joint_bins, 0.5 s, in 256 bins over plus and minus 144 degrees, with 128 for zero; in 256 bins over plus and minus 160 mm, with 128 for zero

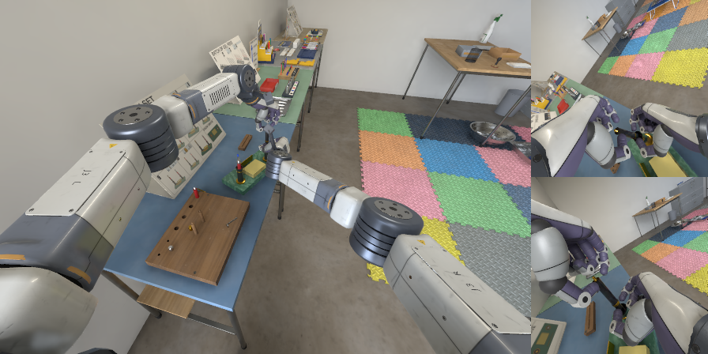R joints 69 -10 -86 37 0 -37 156, 796 151 872, 57 70 -44, 77 -64 0, 7, tips 18 31 106, 18 63 108, 6 43 73, -9 40 64, -22 40 58. L joints 90 15 -89 33 100 -55 -21, 794 147 939, 1 3 -100, -82 57 1, 12, tips 18 -28 107, 17 -66 108, 6 -44 74, -10 -40 66, -21 -40 59. Torso joints 632. Head 12 44. Camera 131 17 1348, 71 15 -69, 20 -98 0

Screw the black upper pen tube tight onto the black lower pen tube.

128 128 128 127 128 128 128 0 128 132 128 128 125 128 128 128 129 128 128 129 128 128 129 128 128 128 128 128 128 128 31 128 128 128 128 128 128 128 128 128 128 128 128 128 128 128 128 128 128
